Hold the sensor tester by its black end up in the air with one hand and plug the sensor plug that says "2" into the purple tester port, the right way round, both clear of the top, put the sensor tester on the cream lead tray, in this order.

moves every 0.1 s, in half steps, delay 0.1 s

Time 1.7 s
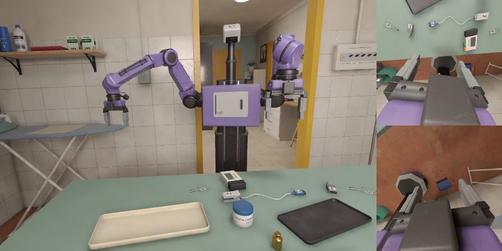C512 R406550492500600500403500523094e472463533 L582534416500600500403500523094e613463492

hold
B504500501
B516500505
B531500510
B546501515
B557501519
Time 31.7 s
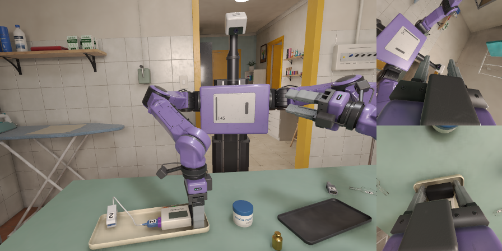C512 R502594370500600501515500401070e467514442 L571515390433481572467421448047e643512426

hold
R500496500
R500484500
R500464500
R500428500
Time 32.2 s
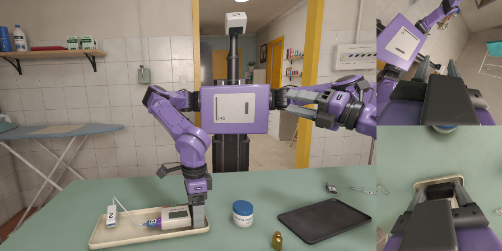C512 R502593370500600500515500401070e467512443 L571515390433481572467421448047e643511426

R500394500
R500372500
R500368500e499448516
R498390501
R498422501
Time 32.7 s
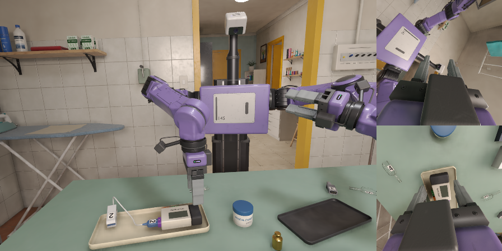C512 R502571370500600500516500401070e466502446 L571515391433481572467421448047e643512426

R498458501
R500482500
hold
hold
hold
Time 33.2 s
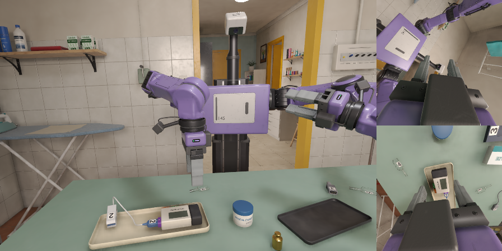C512 R502563370500600500515500401070e467500446 L571515390433481572467421448047e643512426

hold
hold
hold
hold
hold
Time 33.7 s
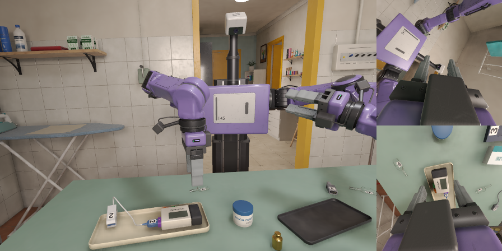C512 R502563370500600500516500401070e467500446 L571515390433481572467421448047e643512426

hold
hold
hold
hold
hold
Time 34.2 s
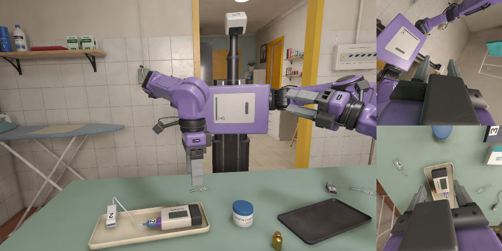C512 R502563370500600500516500401070e467500446 L571515390433481572467421448047e643512426

done
